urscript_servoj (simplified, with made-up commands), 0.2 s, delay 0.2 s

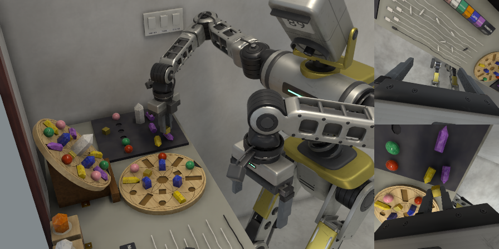R joints 73 103 -86 127 -95 78 -79, 268 -420 886, -1 -1 -100, -97 -23 1, 20. L joints 128 38 -109 83 -62 98 -137, 470 210 1130, 0 0 -100, 0 -100 0, 110. Torso joints 388. Base. Camera 931 624 1728, -49 -67 -56, -80 60 -3
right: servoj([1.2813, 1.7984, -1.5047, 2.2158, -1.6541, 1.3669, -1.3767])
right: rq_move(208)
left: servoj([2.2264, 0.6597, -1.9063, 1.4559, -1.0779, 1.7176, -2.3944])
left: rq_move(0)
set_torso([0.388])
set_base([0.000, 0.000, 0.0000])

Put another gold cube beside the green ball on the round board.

right: servoj([1.2572, 1.5027, -1.4620, 2.2693, -1.7179, 1.4321, -0.8707])
right: rq_move(255)
